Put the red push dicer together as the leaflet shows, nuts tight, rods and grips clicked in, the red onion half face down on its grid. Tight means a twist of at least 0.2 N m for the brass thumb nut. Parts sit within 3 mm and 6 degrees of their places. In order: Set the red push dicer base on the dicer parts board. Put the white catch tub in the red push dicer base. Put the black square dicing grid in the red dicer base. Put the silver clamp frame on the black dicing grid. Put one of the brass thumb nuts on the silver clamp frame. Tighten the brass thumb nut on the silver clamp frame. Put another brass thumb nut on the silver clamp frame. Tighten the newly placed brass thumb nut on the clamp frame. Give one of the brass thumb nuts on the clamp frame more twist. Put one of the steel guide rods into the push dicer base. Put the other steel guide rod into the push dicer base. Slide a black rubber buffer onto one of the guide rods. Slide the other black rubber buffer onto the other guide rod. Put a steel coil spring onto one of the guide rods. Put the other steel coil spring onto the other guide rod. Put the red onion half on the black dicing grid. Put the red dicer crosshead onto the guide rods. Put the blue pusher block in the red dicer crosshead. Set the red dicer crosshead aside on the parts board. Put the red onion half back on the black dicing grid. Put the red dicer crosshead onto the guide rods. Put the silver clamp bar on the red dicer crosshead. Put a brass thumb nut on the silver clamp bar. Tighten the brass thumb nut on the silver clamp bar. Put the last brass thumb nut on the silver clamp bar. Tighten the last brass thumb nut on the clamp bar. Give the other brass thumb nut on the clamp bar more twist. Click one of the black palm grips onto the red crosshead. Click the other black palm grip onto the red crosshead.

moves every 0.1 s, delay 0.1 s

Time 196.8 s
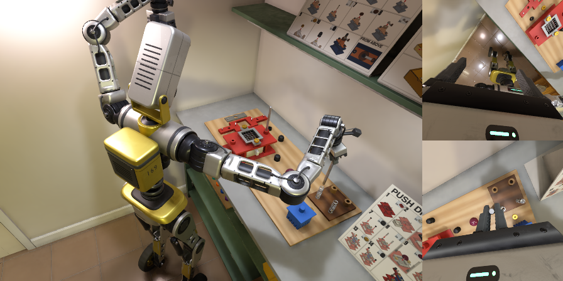C541 R619689440536593511530500404011e561655376 L452607534500600500580500440110e394587508

R446493540500468500500
R445493540500467501500
R445493541500466501500e505499507
R445493541501466501500e507500512
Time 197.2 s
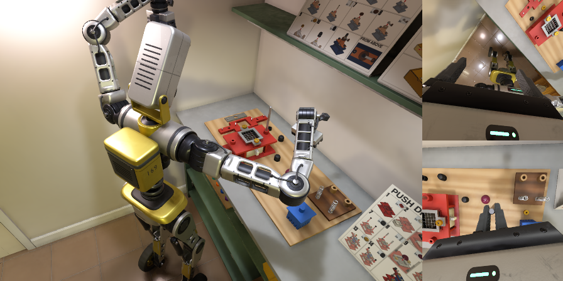C541 R596686457527593526570500429011e561655376 L452607534500600500580500440110e394587508

R444492540501465500500e508501517
R444492540500465500500
R444492539500466500500
R444493538500468501500
